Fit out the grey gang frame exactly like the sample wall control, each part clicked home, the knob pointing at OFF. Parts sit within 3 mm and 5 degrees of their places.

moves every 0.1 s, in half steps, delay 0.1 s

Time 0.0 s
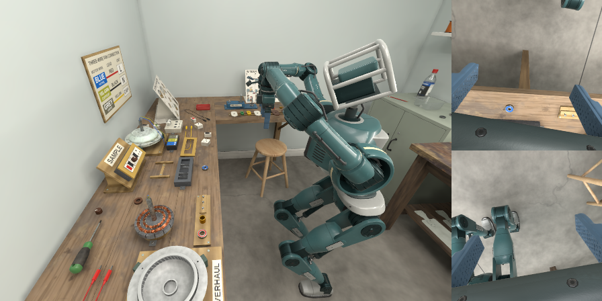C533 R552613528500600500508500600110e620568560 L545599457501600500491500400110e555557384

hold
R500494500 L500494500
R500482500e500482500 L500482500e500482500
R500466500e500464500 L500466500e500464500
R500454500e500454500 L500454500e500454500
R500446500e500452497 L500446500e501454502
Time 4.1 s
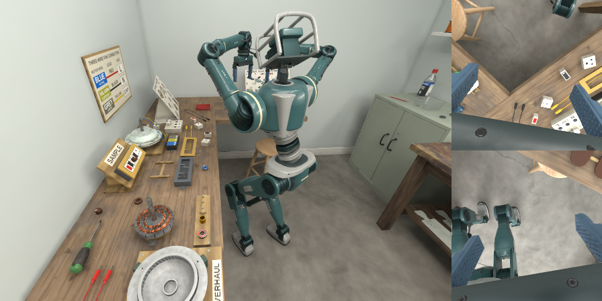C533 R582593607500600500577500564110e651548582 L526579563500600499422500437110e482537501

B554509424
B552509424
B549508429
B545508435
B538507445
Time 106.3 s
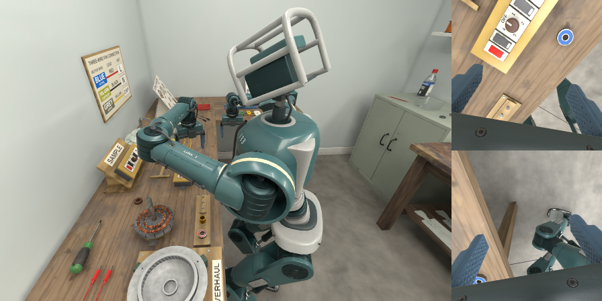C533 R510645506500600500600500508098e585591517 L462630447500600500590500544100e451575372

hold
hold
hold
hold
hold
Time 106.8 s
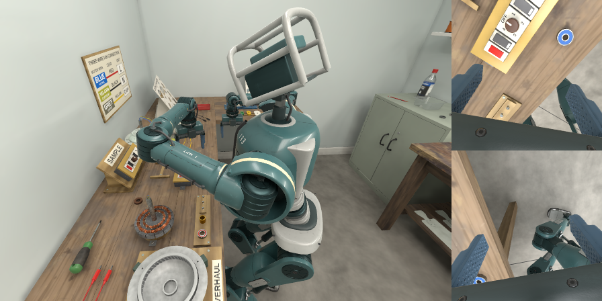C533 R510645506500600500600500508098e585591517 L462630447500600500590500544100e451575372

done
